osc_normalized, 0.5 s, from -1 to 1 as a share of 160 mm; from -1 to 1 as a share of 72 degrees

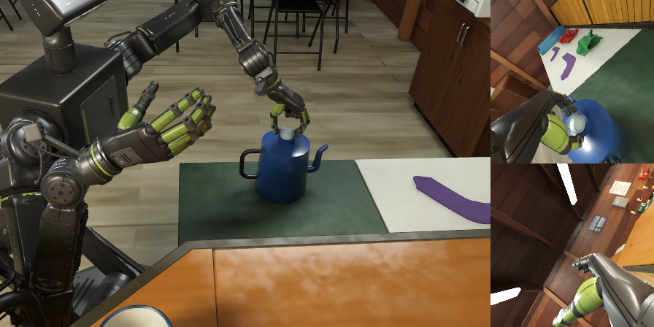R 395 -250 562, 32 82 47, 84 -47 27, 96, tips 15 -12 123, 21 106 124, 4 106 125, -13 107 122, -28 104 102. L 518 242 209, 1 -1 -100, -97 -23 0, 42, tips 15 -18 124, 23 -76 125, 6 -75 125, -10 -40 66, -22 -39 60. Base. Camera 638 -825 909, -17 77 -61, 97 25 6

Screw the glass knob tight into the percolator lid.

[0.002, 0.001, -0.001, 0.000, 0.000, 0.000, -1.00, 0.000, 0.000, 0.000, 0.000, 0.000, 0.000, 0.000, 0.000, 0.000, 0.000, 0.000, 0.000, 0.000, 0.000, 0.000, -0.004, -0.014, 0.010, -0.006, 0.007, 0.001, 0.61, 0.000, -0.058, 0.005, 0.000, 0.036, 0.006, 0.000, 0.024, 0.006, 0.000, 0.000, 0.000, 0.000, 0.000, 0.000, 0.000, 0.000, 0.000]
